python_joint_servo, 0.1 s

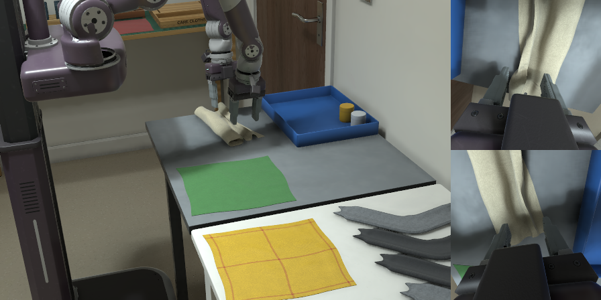R joints -15 74 -14 99 -156 -23 75, 470 -45 57, -6 15 -99, 99 14 -4, 59. L joints -8 70 -12 110 -138 -15 67, 449 94 57, -1 -17 -99, -99 -15 4, 59. Torso joints 805. Base. Camera 21 -1671 766, 21 88 -43, 97 -25 -5
right.servo_j([-0.255, 1.296, -0.244, 1.731, -2.730, -0.409, 1.301])
right.gripper.move(0.059)
left.servo_j([-0.147, 1.225, -0.207, 1.914, -2.412, -0.256, 1.163])
left.gripper.move(0.059)
torso.move(0.805)
base.move(0.000, 0.000, 0.000)

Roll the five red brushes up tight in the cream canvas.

right.servo_j([-0.261, 1.238, -0.208, 1.848, -2.596, -0.305, 1.162])
right.gripper.move(0.064)
left.servo_j([-0.168, 1.175, -0.155, 2.001, -2.035, -0.183, 0.799])
left.gripper.move(0.064)
